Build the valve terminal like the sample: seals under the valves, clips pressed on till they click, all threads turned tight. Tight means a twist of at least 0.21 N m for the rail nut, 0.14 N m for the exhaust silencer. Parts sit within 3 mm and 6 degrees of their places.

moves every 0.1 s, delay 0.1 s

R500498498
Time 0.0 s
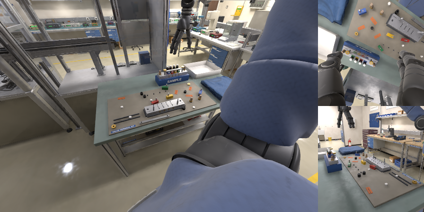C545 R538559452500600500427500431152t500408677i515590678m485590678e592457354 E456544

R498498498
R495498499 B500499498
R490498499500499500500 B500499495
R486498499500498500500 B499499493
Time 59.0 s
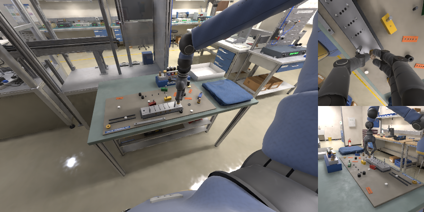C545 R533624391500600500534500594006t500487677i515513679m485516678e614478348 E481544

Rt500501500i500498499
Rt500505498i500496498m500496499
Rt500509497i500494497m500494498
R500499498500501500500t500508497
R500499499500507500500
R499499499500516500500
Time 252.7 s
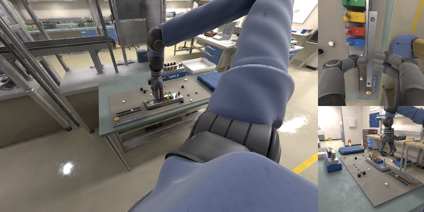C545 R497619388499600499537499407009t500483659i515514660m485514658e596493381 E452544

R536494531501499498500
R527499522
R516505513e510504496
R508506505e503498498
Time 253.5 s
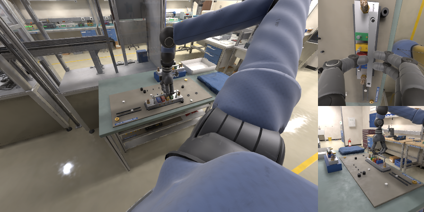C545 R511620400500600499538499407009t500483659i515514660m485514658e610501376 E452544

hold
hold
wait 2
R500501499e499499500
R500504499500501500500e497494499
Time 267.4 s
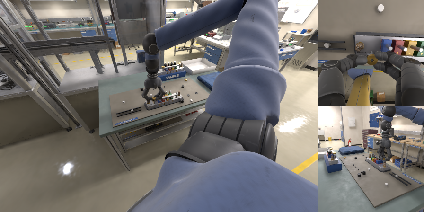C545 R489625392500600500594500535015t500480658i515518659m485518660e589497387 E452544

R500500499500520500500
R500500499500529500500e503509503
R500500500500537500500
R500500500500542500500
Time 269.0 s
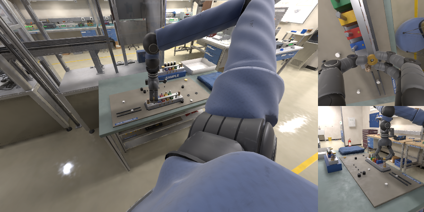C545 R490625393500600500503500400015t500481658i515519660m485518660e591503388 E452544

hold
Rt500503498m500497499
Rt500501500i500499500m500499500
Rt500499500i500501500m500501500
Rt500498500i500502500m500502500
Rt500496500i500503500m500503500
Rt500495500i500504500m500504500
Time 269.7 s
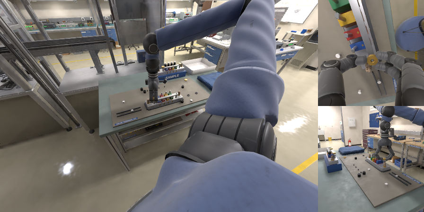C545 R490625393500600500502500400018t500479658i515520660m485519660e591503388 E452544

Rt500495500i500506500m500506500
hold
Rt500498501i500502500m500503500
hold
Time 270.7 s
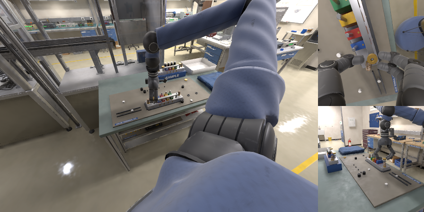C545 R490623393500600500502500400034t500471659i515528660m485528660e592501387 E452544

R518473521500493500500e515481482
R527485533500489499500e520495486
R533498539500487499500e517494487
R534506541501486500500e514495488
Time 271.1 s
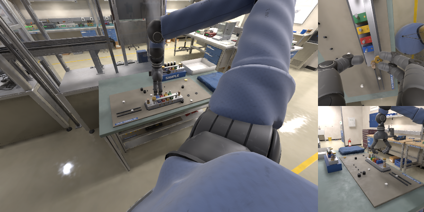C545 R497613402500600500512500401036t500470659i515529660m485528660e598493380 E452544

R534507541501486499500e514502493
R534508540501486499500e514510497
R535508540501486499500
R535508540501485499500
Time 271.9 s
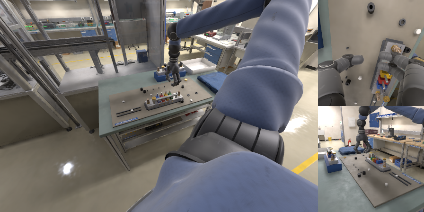C545 R525620437500600499552499414036t500470659i515529660m485528660e606495375 E452544

R534508540502486499500
R535508540502486499500
R534508540501486499500
R534507540501486499500
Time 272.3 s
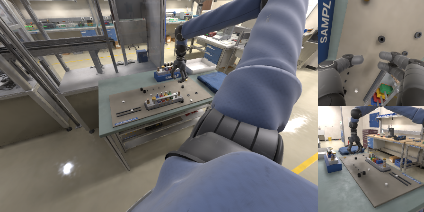C545 R540624455500600499568500427036t500470659i515529660m485528660e605495376 E452544

R534508540501486500500
R534508539501486500500
R532508537501487500500
R528506533502488499500
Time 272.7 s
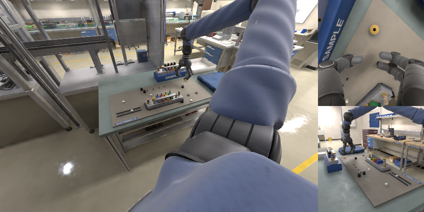C545 R554628472499600499582500443036t500470659i515529660m485528660e599497381 E452544

R521504524502491499500
R513501515502494500500
R506499507501497500500
hold
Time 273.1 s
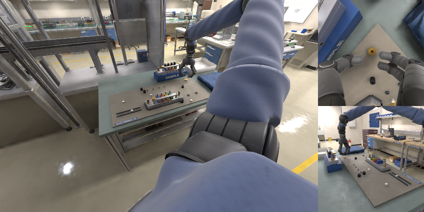C545 R563631483500600499589500454036t500470659i515529660m485528660e594498384 E452544

hold
hold
hold
hold
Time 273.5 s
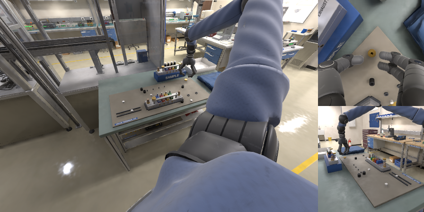C545 R564631484500600500589500455036t500470659i515529660m485528660e593498385 E452544

hold
R500503498
R500509498
R501516498
R501519498
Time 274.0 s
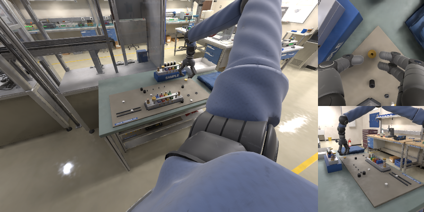C545 R564634484500600500589500455036t500470659i515529660m485528660e593499385 E452544

R501519498
R500515498
R500509498
R500505498
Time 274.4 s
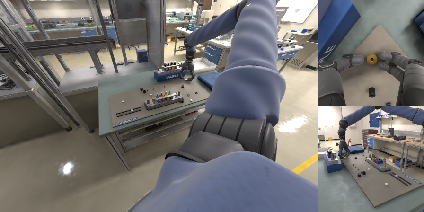C545 R564642484500600499589500455036t500470659i515529660m485528660e593504387 E452544

R500502498
hold
hold
Rt500510500i500492500m500492500
Rt500513500i500488500m500488500
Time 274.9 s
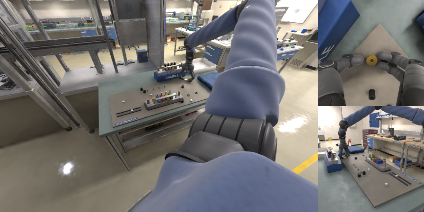C545 R564643484500600500589500455036t500470658i515529660m485528660e593505388 E452544

Ri500488500m500488500
Rt500499500i500501500m500501500
Rt500498499i500502499m500501499
Rt500500497i500501498m500500498
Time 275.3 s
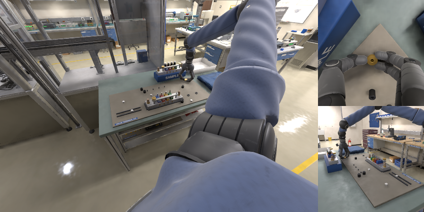C545 R564643484500600500589500455017t500480659i515519660m485520660e593505388 E452544

Rt500501499
Rt500503499i500497499m500497499
Ri500497500m500497500
hold
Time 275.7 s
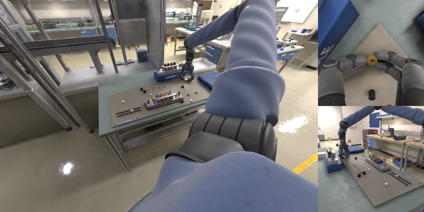C545 R564643484500600500589500455018t500479657i515520658m485520658e593505388 E452544

Rt500503500
R499496499m500497500
R499492499
R499485496t500503499i500497499m500496499
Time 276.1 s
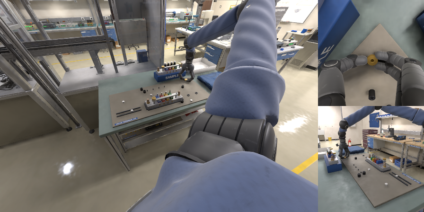C545 R564643484500600500589500455017t500480657i515519659m485519659e593505388 E452544

R497477490501501500500
R492475479500503500500t500504498
R485479466500505500500e511485487
R481484456500506500500
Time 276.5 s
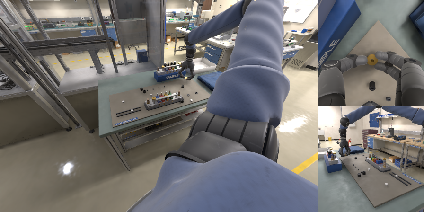C545 R562636480500600500589500454016t500480658i515519659m485519660e596500384 E452544

R479486451499506500500
R479487450499507500500
R478487451499507500500
R478487450499507500500
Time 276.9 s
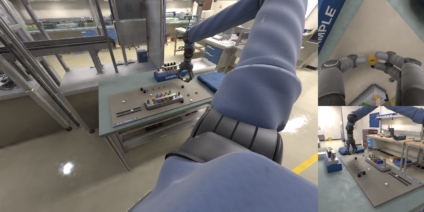C545 R554630461500600501584501446016t500481657i515519659m485519660e605493375 E452544

R478486450499506500500
R478487449499506500500
R478487450499507500500
R478487450498507500500
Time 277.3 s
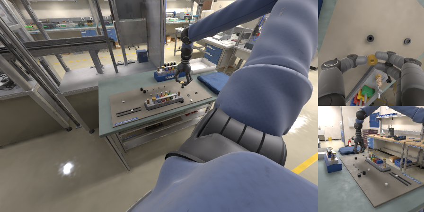C545 R545625441500600502578501438016t500481657i515519659m485519660e611488367 E452544

R478486450498507500500
R479487451499506500500
R480488455499506501500
R484492464499505501500
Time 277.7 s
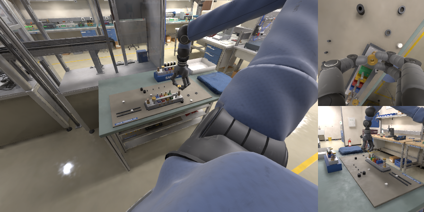C545 R536620420501600501572500430016t500481657i515519659m485519660e615485362 E452544

R490500477
R495505489499501500500
R498504496
hold
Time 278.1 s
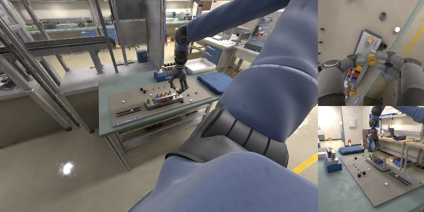C545 R531620410500600501568500427016t500481657i515519659m485519660e616485361 E452544

R500498498499500500500
hold
hold
hold
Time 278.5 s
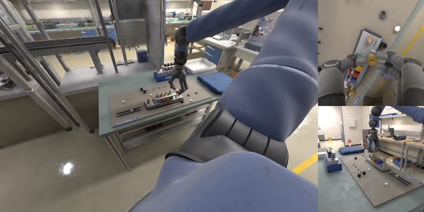C545 R531620410500600500568499427016t500481657i515519659m485519660e616485362 E452544

R500498499
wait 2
R499502499
R499506499
R499507499
R500505499
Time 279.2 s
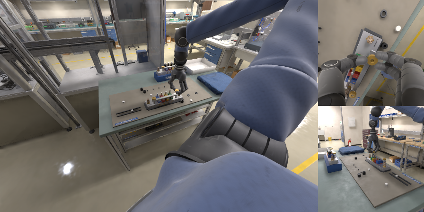C545 R531622410500600500568499427016t500481657i515519659m485519660e616486363 E452544

R500502498
hold
Rt500503499i500498500
Rm500496498
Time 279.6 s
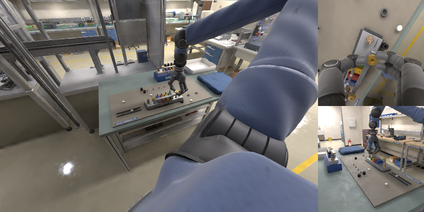C545 R531624410500600500568499427016t500481657i515519659m485519660e616488363 E452544

hold
R500500499
R500502499
R500503499
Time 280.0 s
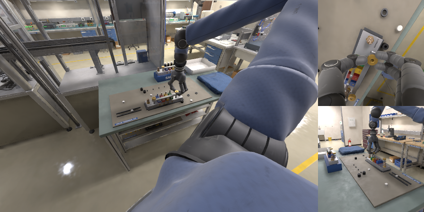C545 R531624410500600500568499427016t500481658i515519660m485519659e616488364 E452544

R500503499
Rt500502500m500497499
R500499499t500503499
Rm500496498
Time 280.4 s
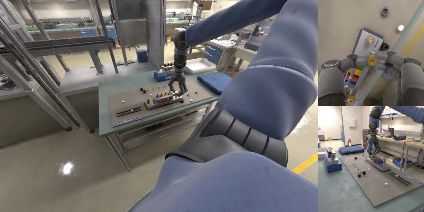C545 R531626410500600500568499427016t500481658i515519660m485519659e616489364 E452544

Ri500497499
R500499499501501501500
R500499499501505501500
R500499499500510500500
R500499499500520500500
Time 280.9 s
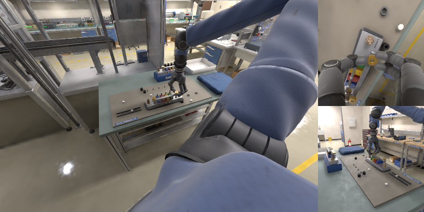C545 R531626410500600501565501424015t500481658i515518660m485519659e616489364 E452544

R500499499500530500500
R501499499500537500500e504509502
R501499499500541500500
R501499499500542500500
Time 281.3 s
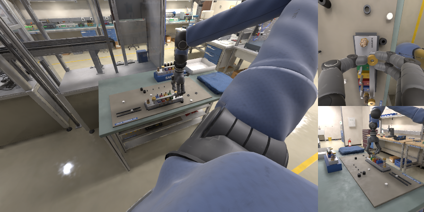C545 R531625410500600500525500403015t500481658i515518660m485519659e618491364 E452544

R501499499500543500500
R501499498500543500500
R500499498500543500500
R501499498500542499500
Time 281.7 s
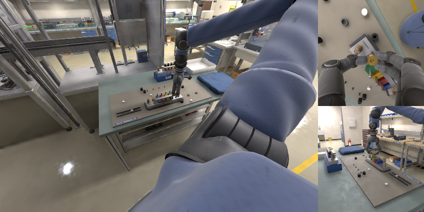C545 R531625410500600500463500407015t500481658i515518660m485519659e620496365 E452544

R500499498500541499500e502508503
R500499498500539500500
R500499498500534500500
R500499498500525500500
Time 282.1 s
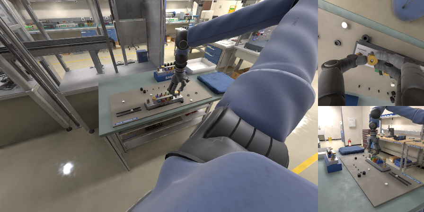C545 R532625410500600500418500443015t500481658i515518659m485519659e622498365 E452544

R500499499500516500500
hold
R499499499500502500500
hold
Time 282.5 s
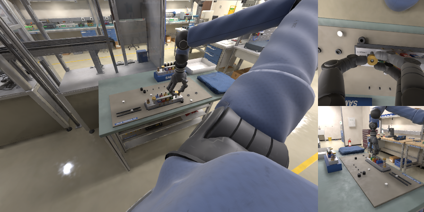C545 R532625410500600500408500461015t500481658i515518659m485519659e623500365 E452544

hold
Ri500498500m500498500
R500499499t500501500i500499500m500499500
Rt500499500i500501500m500501500
Rt500498500i500502500m500502500
Rt500496500i500504500m500503500
Rt500495500i500505500m500504500
Rt500495500i500506500m500505500
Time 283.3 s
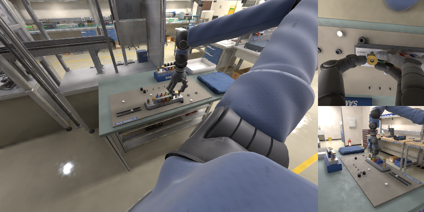C545 R532626410500600500408500461020t500478658i515520660m485521659e623500365 E452544

Ri500504500
Ri500502500
hold
hold
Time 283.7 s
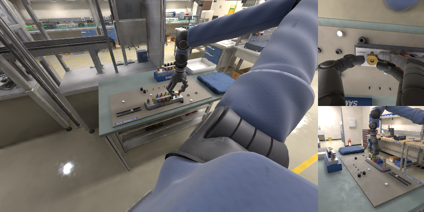C545 R532626409500600500408500461030t500473658i515526660m485525660e623500365 E452544

hold
R500493499
R499486499
R499476499
R500470498
R500472499
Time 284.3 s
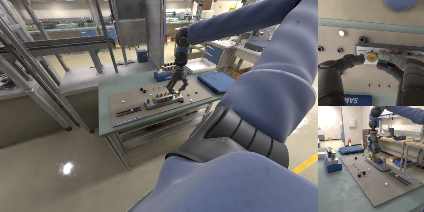C545 R532621409500600500408500461030t500473658i515526660m485525660e623498363 E452544

R499481499
R500491499
R500497499
hold
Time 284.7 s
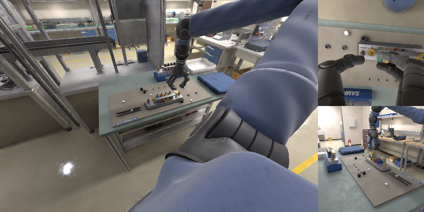C545 R532613410500600500408500461030t500473658i515526660m485525660e623493361 E452544

hold
Rt500499501i500500501m500500501
Rt500492508i500508507m500508507
Rt500474519i500527518m500527518
Rt500453520i500550519m500550519
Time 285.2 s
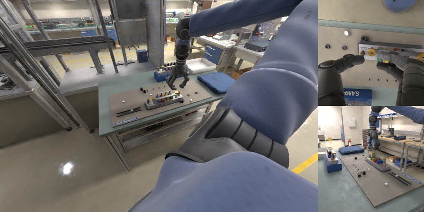C545 R532613410500600500408500461034t500471660i515527662m485527662e623493361 E452544

Rt500451511i500554510m500554510
Rt500465501i500537500m500537501
Rt500479496i500518497m500518497
Rt500490497
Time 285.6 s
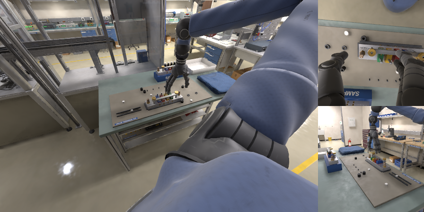C545 R532613410500600500408500461144t500418679i515585680m485585680e623493361 E452544

hold
R500497498t500504500i500496500m500496500
R500493498t500513500i500488500m500488500e496490497
R500488499500498500500m500488500e492478493
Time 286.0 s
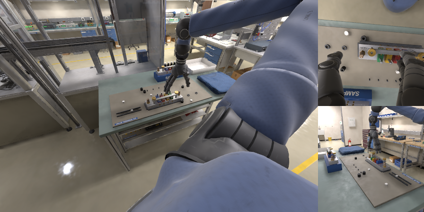C545 R532612410500600500408500461152t500409677i515590678m485589678e623493361 E452544

R499486499501486500500t500510499i500490499m500489499e488471490
R499487498500474500500t500506500i500490500m500489500e491477491
R500491498500465500500t500506500i500489500m500489500
R500495500500462500500t500506500i500488500m500488500
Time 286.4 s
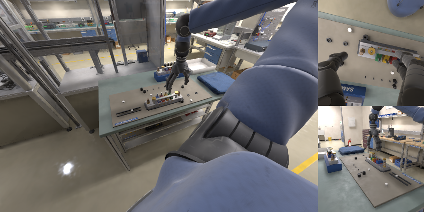C545 R532608409501600500417500444128t500424677i515575678m485573678e619483357 E452544

R500498499500461500500t500506500i500489500m500489500
R499499498500461501500t500507500i500489500m500488500e501502501
R499499498500460501500t500508500i500488500m500488500e503505501
R500500498500460500500t500509500i500488500m500488500
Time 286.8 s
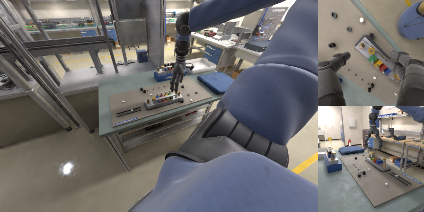C545 R531608410500600500461500408106t500431677i515561678m485559678e617480356 E452544

R500501498500461500500t500509500i500488500m500488500
R499501498500461500500t500509500i500488500m500488500
R499501498500460500500t500509500i500488500m500488500
R499501498500460500500t500509500i500488500m500488500
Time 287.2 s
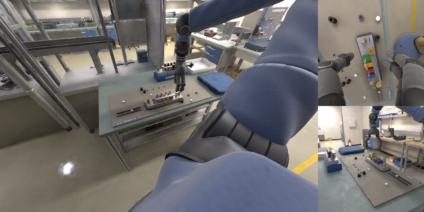C545 R531608409500600500518500402081t500442677i515547678m485545678e616478356 E452544

R500501498500461500500t500511500i500488500m500488500
R500502498500461500500t500512500i500488500m500488500
R500502498500461501500t500512500i500488500m500495500
R500502499500461501500t500512500i500494500m500494500
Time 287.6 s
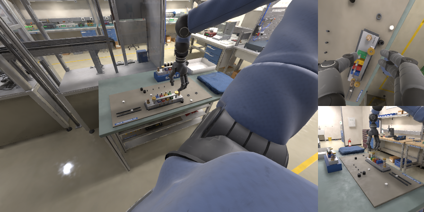C545 R531610409501600500570499428054t500455677i515532678m485530678e613475356 E452544

R499501499501460501500t500513500i500495500
R499501498501460500500t500513500e493493500
R500502498500461500500t500507498i500493498m500493498
R500502498500461500500t500503500i500499500m500499500
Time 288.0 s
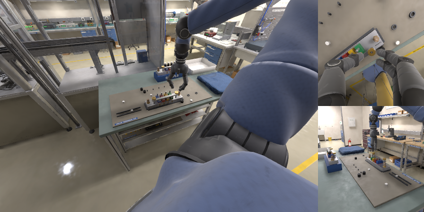C545 R531611409500600500598500479032t500470677i515525678m485525678e611472355 E452544

R499503498500460500500t500502500
R499503498500461500500
R500504498500463500500t500501500
R500505498500467501500i500501500
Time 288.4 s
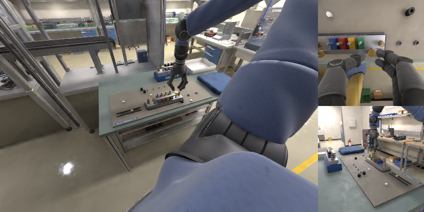C545 R531613409500600500593500536026t500474677i515523678m485523678e608469355 E452544

R500505498500476501500e495499503
R500504499500485500500e496500504
R500502499e498502504
hold
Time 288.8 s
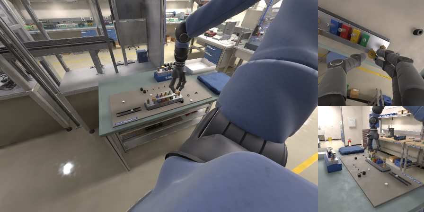C545 R530616409500600500575500566027t500474677i515524678m485524678e605468356 E452544

hold
hold
hold
hold
